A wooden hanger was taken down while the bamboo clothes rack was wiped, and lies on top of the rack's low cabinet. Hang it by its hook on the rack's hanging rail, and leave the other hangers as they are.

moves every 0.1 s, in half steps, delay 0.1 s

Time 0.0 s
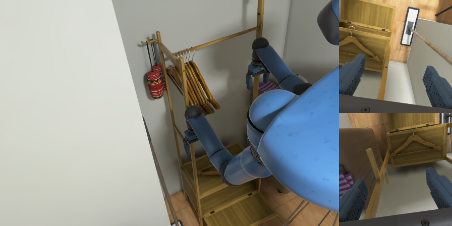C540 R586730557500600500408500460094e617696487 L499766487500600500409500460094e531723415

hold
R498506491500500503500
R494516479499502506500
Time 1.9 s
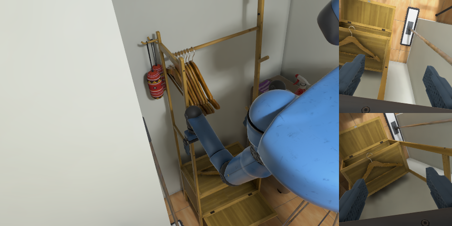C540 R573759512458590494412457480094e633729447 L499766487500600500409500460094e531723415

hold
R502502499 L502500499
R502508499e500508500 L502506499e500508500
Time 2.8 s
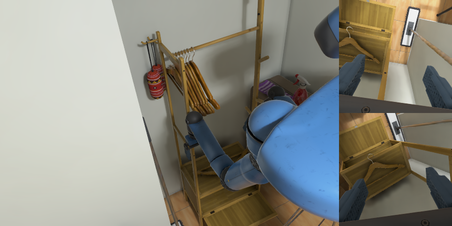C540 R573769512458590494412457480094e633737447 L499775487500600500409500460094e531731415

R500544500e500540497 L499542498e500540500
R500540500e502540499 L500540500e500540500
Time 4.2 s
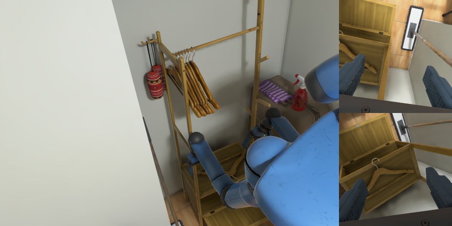C540 R573801512458590494412457480094e633768447 L499808487500600500409500460094e531763415

R500538500e500540500 L500540500e500540500
R500540500e500540500 L500540500e500540500
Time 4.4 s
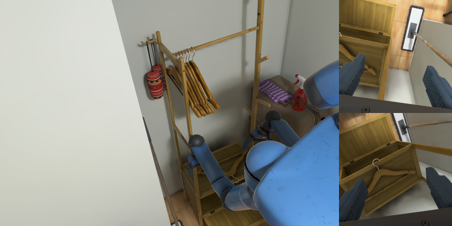C540 R573806512458590494412457480094e633773447 L499812487500600500409500460094e531768415

R500540500e500540500 L499540498e500540500
R500538500e500540500 L499538498e500540500
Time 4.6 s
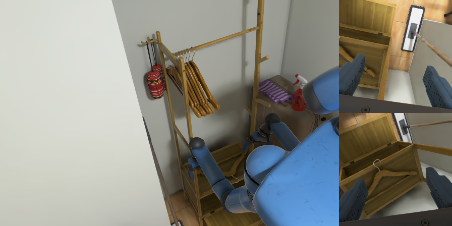C540 R573810512458590494412457480094e633777447 L499817487500600500409500460094e531772415

R502536499e500540500 L500536500e500540500
R502538499e500540500 L500538500e500540500
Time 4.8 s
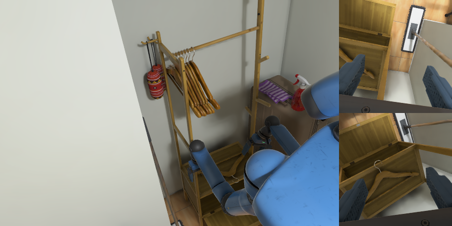C540 R573815512458590494412457480094e633782447 L499821487500600500409500460094e531777415

R500542500e500540500 L502540499e500540500
R500540500e500540500 L502538499e500540500
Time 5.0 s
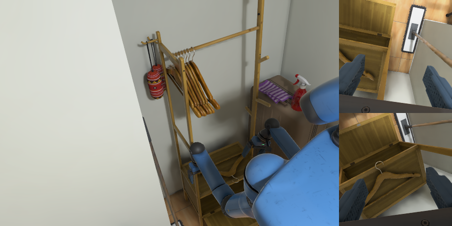C540 R573819512458590494412457480094e633786447 L499826487500600500409500460094e531781415

R500538500e500540500 L500540500e500540500
R500538500e500540500 L500538500e500540500
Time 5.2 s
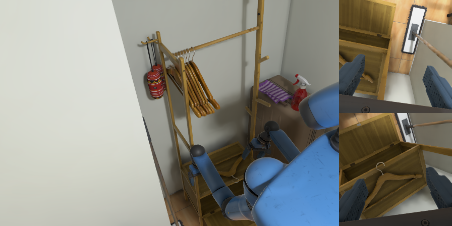C540 R573824512458590494412457480094e633791447 L499830487500600500409500460094e531786415

R500532500e498540501 L500532500e498540501
R500524500e498538501 L500524500e500536503
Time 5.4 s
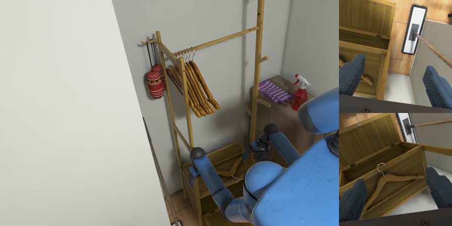C540 R573828512458590494412457480094e633795447 L499835487500600500409500460094e531790415

R500516500e498524501 L500516500e498524501
R499508498e500510500 L500508500e500510500
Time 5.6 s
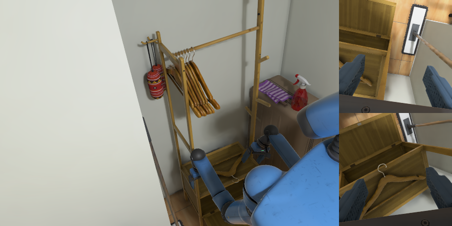C540 R573830512458590494412457480094e633800447 L499837487500600500409500460094e531794415

hold
hold
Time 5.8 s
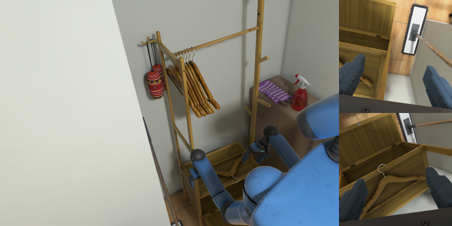C540 R573831512458590494412457480094e633801447 L499837487500600500409500460094e531796415

hold
hold
R500504500 L500504500
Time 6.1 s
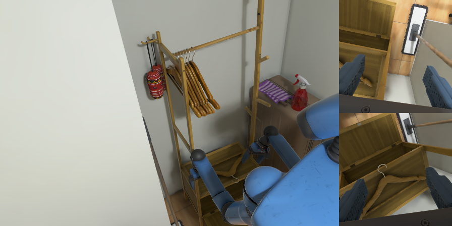C540 R573831512458590494412457480094e633801447 L499837487500600500409500460094e531796415

R500512500e500512500 L500512500e500512500
R502524499e500524500 L502524499e500524500
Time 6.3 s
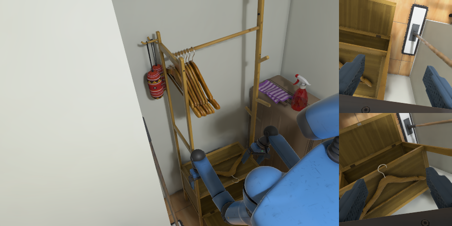C540 R573832512458590494412457480094e633801447 L499838487500600500409500460094e531796415

R500532500e500534500 L500534500e500534500
R500540500e500540500 L500540500e500540500
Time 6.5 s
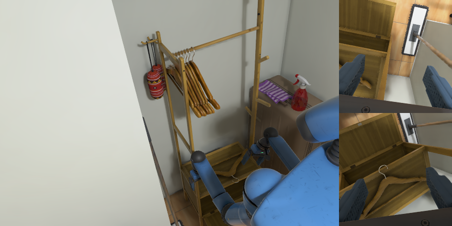C540 R573835512458590494412457480094e633804447 L499842487500600500409500460094e531798415

R500550500e500544497 L500550500e500544497
R500552500e502542496 L500552500e500542497
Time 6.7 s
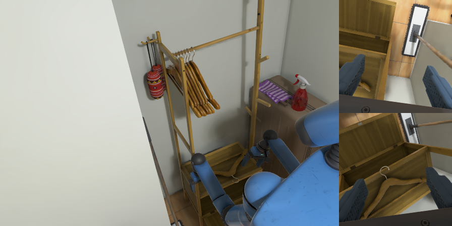C540 R573840512458590494412457480094e633808447 L499847487500600500409500460094e531803415

R500542500e502540499 L500540500e500540500
R500540500e500540500 L500538500e500540500
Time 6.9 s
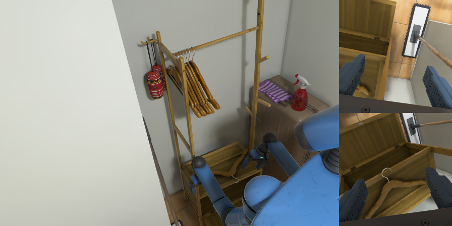C540 R573846512458590494412457480094e633813447 L499852487500600500409500460094e531807415

R500538500e500540500 L500538500e500540500
R500538500e500540500 L500538500e500540500
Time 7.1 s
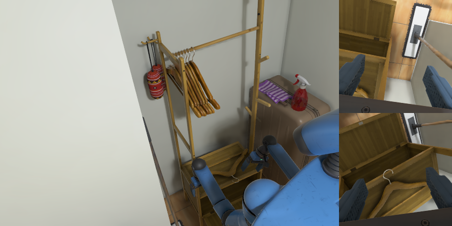C540 R573850512458590494412457480094e633817447 L499857487500600500409500460094e531812415

R500540500e500540500 L500540500e500540500
R502542499e502540499 L500542500e500540500
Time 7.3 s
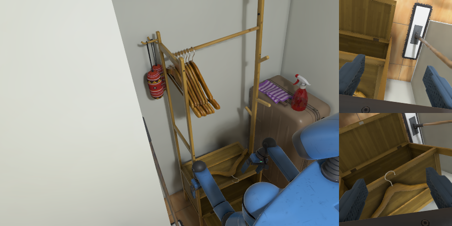C540 R573855512458590494412457480094e633822447 L499861487500600500409500460094e531816415

R502538499e500540500 L500538500e500540500
R500536500e500540500 L502536499e500540500
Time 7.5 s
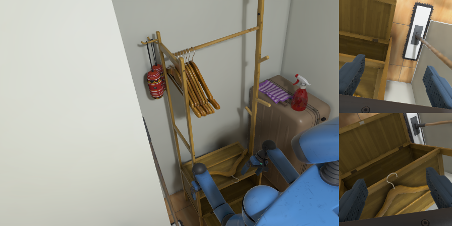C540 R573859512458590494412457480094e633826447 L499866487500600500409500460094e531821415

R500538500e500540500 L500538500e500540500
R500540500e500540500 L500542500e500540500
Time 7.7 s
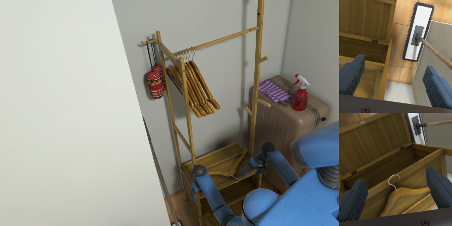C540 R573864512458590494412457480094e633831447 L500870487500600500409500460094e531825415

R500540500e500540500 L500540500e500540500
R500538500e500540500 L500538500e500540500
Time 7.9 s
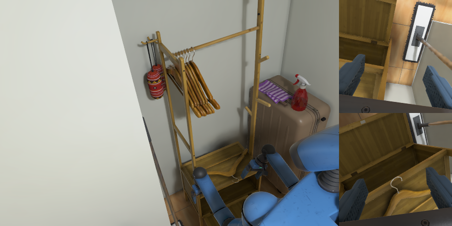C540 R573868512458590494412457480094e633835447 L499875487500600500409500460094e531830415

R500540500e500540500 L500538500e500540500
R500538500e500540500 L500538500e500540500
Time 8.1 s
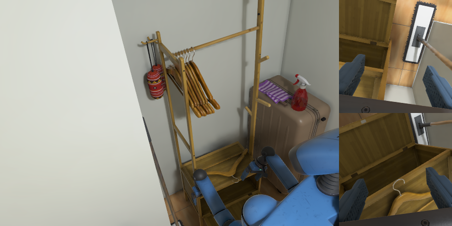C540 R573873512458590494412457480094e633840447 L499879487500600500409500460094e531834415

R500532500e498540501 L500532500e500540500
R500522500e500536503 L500522500e498536501
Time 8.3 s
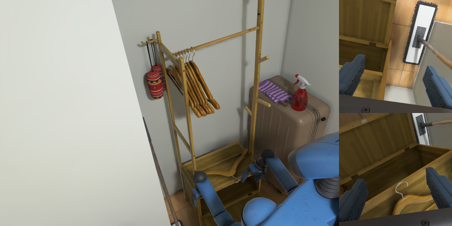C540 R573877512458590494412457480094e633844447 L499884487500600500409500460094e531839415

R500512500 L500510500
hold
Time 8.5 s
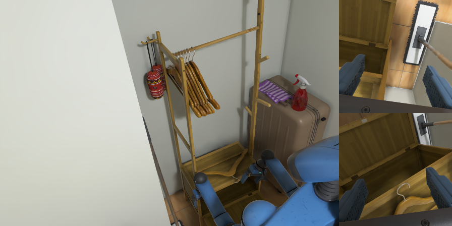C540 R573879512458590494412457480094e633849447 L499886487500600500409500460094e531843415

hold
hold
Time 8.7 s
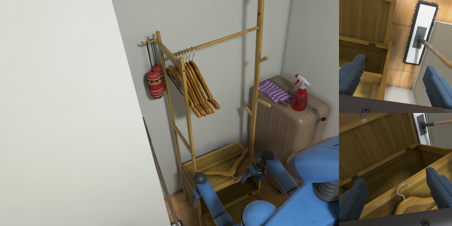C540 R573879512458590494412457480094e633849447 L499885487500600500409500460094e531843415

hold
R500500500500500500496
R500504503499502506500
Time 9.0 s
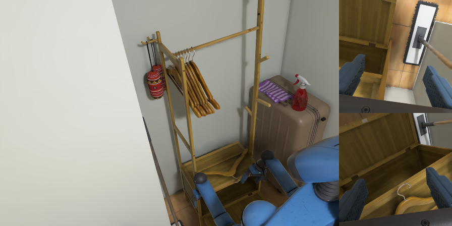C540 R573879512458590494412457480094e633849447 L499886487500600500409500460094e531843415

R500508507497506512488
R501512512495510519500
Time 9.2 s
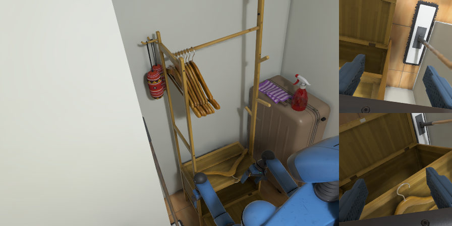C540 R573880512455589494413455481094e633849447 L499886487500600500409500460094e531843415

R501516514496512524478
R502518516494512528500
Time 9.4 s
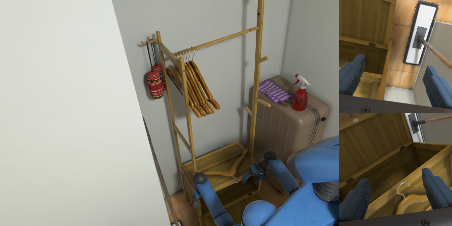C540 R573881514448585494416447486075e635849446 L499886487500600500409500460094e531843415

R502520519493512530491
R502520519493514530500
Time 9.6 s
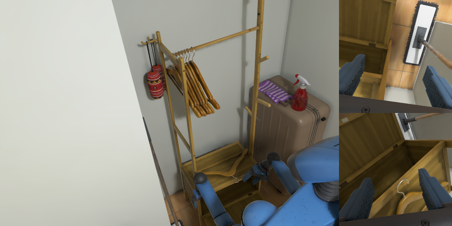C540 R573883516438578494422438491065e637850445 L499886487500600500409500460094e531843415

R502518519493514530490
R503518520493514530500
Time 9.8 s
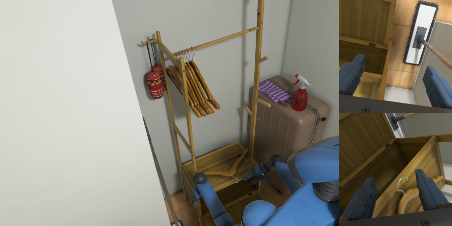C540 R573886518429570496430429497056e639850445 L499886487500600500409500460094e531843415

R503518520493514530491
R503518520493514530500
